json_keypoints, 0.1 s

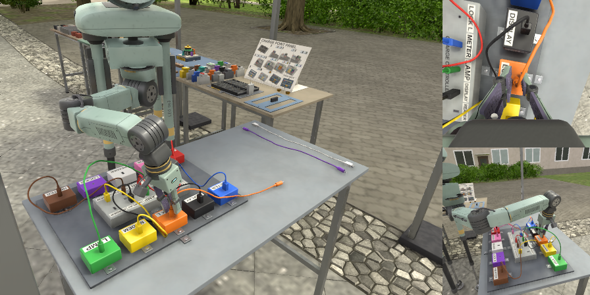R 799 -14 75, -13 23 -96, 86 50 0, 17. Base. Camera 1501 -171 628, -82 34 -46, 37 93 3
{"arm": {"points": [815.1, -41.8, 190.8, 783.0, -23.8, 75.1, 815.2, -5.1, 75.1]}, "base": [0.0, 0.0, 0.000]}

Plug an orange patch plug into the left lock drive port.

{"arm": {"points": [815.0, -41.7, 190.7, 780.8, -25.1, 74.9, 817.5, -3.7, 74.9]}}
